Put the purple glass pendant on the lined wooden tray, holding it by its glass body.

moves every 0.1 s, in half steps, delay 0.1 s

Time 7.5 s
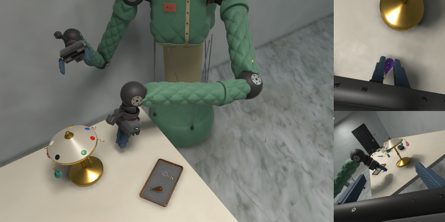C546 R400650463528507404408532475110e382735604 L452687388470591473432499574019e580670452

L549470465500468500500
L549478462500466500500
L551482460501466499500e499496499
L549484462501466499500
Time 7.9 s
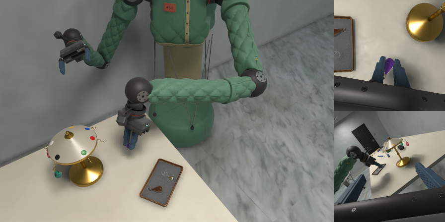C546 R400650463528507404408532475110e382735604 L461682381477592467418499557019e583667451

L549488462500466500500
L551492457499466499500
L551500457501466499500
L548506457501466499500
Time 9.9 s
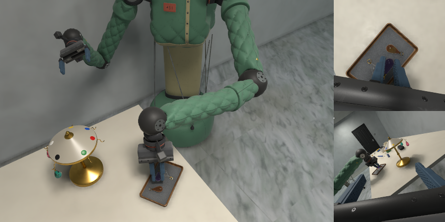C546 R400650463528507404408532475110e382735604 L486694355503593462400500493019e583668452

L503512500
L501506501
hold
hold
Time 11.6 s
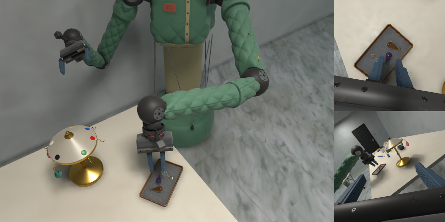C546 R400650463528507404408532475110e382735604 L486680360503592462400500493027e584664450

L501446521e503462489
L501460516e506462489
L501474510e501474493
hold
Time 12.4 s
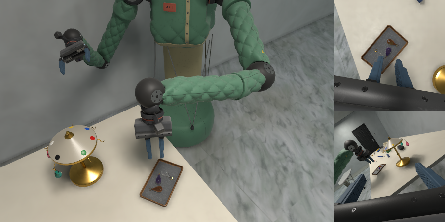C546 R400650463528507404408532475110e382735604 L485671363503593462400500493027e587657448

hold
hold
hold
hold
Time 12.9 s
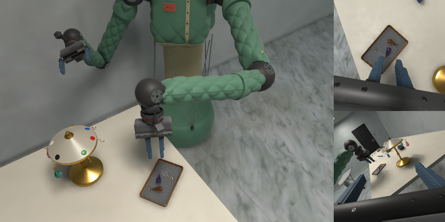C546 R400650463528507404408532475110e382735604 L485671363503593462400500493027e587657448

done
